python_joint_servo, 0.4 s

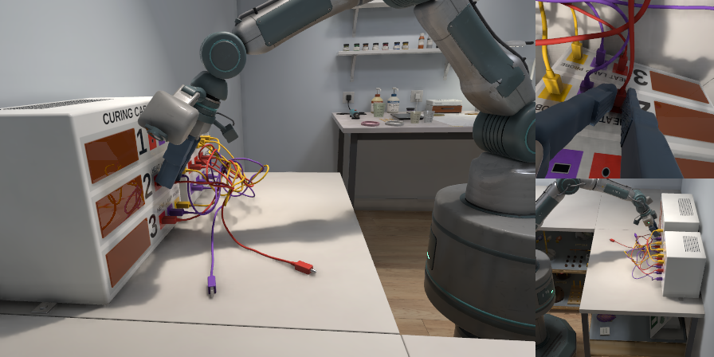R joints -39 38 79 -6 35 20, 621 458 129, 41 25 -88, -40 91 7, 13. Torso joints 38. Base. Camera 165 904 314, 45 -84 -30, -88 -47 -3
arm.servo_j([-0.678, 0.658, 1.384, -0.105, 0.609, 0.356])
arm.gripper.move(0.013)
torso.move(0.038)
base.move(0.000, 0.000, 0.000)

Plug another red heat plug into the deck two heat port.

arm.servo_j([-0.672, 0.680, 1.353, -0.104, 0.590, 0.346])
arm.gripper.move(0.000)
